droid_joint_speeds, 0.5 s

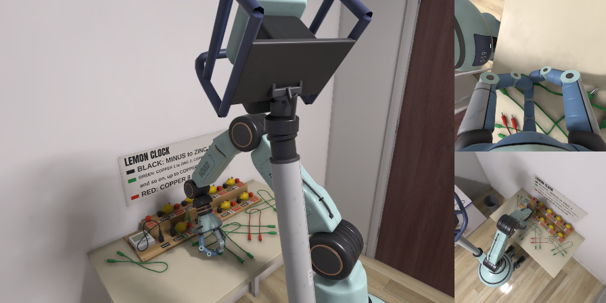R joints -10 28 104 8 69 13, 327 100 30, -53 6 -85, 84 -11 -53, 2, tips 0 -5 125, 11 1 133, -11 3 133. Torso joints 195. Base. Camera -300 563 697, 72 -60 -34, -65 -76 -4

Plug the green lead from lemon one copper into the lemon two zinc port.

[0.00, 0.03, 0.02, 0.02, -0.04, -0.02, 1.00, 0.000, 0.000, 0.000, 0.000, 0.000, 0.000, 0.000, 0.000, 0.000, 0.000, 0.000, 0.000, 0.000]
